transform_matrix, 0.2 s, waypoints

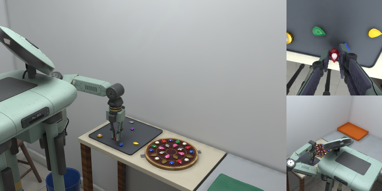R 518 -145 58, 0 0 -100, 11 -99 0, 19. Base. Camera -656 -950 913, 80 44 -41, 49 -87 2
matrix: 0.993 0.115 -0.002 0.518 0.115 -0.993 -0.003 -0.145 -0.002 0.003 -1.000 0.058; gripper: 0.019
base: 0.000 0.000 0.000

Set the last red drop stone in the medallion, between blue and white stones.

matrix: 0.998 -0.059 -0.002 0.518 -0.059 -0.998 -0.003 -0.192 -0.002 0.003 -1.000 0.066; gripper: 0.016
